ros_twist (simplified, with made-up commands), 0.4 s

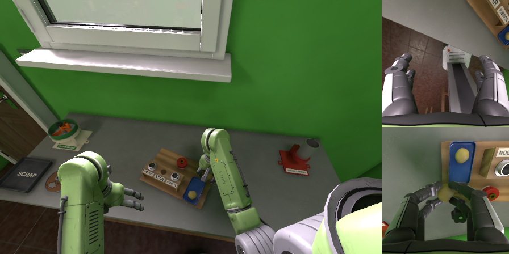R 421 -169 125, 0 0 -100, 60 80 0, 11, tips 19 -13 147, 18 14 147, -18 14 146, -18 -14 146. L 343 182 202, 0 0 -100, 0 -100 0, 126, tips 18 74 147, 18 -74 147, -18 -74 147, -18 74 147. Base. Camera 109 -17 803, 67 -15 -73, -22 -98 0

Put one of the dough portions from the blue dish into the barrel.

right_twist: {linear: {x: -0.003, y: -0.202, z: 0.115}, angular: {x: 0.00, y: 0.00, z: 0.00}}
right_gripper: {position: 0.010}
right_thumb: {thumb_x: 0.000, thumb_y: 0.000, thumb_z: 0.000}
right_index: {index_x: 0.000, index_y: 0.000, index_z: 0.000}
right_middle: {middle_x: 0.000, middle_y: 0.000, middle_z: 0.000}
right_ring: {ring_x: 0.000, ring_y: 0.000, ring_z: 0.000}
left_twist: {linear: {x: -0.001, y: 0.000, z: 0.000}, angular: {x: 0.00, y: 0.00, z: 0.00}}
left_gripper: {position: 0.126}
left_thumb: {thumb_x: 0.000, thumb_y: 0.000, thumb_z: 0.000}
left_index: {index_x: 0.000, index_y: 0.000, index_z: 0.000}
left_middle: {middle_x: 0.000, middle_y: 0.000, middle_z: 0.000}
left_ring: {ring_x: 0.000, ring_y: 0.000, ring_z: 0.000}
cmd_vel: {linear: {x: 0.000, y: 0.000}, angular: {z: 0.000}}
